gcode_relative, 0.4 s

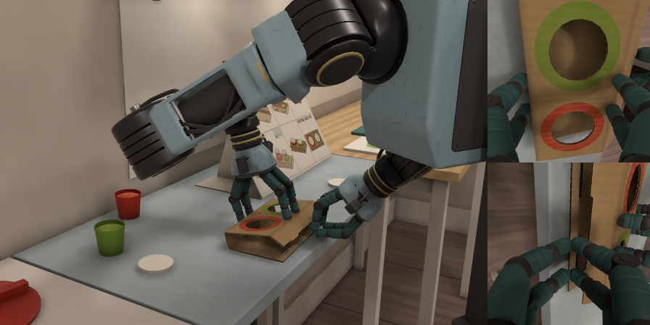R 305 59 889, 55 41 -73, 58 44 68, 0, tips 18 -4 130, 19 9 131, -19 8 131, -19 -6 129. L 381 141 905, -24 -18 -95, -76 -57 31, 83, tips 19 52 133, 19 -47 134, -19 -48 134, -19 50 134. Base. Camera -490 626 1307, 86 -43 -29, -45 -90 0

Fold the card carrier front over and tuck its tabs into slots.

T1 G91 G1 X14.0 Y10.6 Z-13.0
T2 G91 G1 X0.6 Y0.7 Z-5.7 A2.4 B-3.3 C-0.1 S58.2
T2 M100 (thumb) 0.0 -8.2 0.0
T2 M100 (index) 0.0 9.2 -1.3
T2 M100 (middle) 0.0 10.0 -1.4
T2 M100 (ring) 0.0 -8.9 -1.8
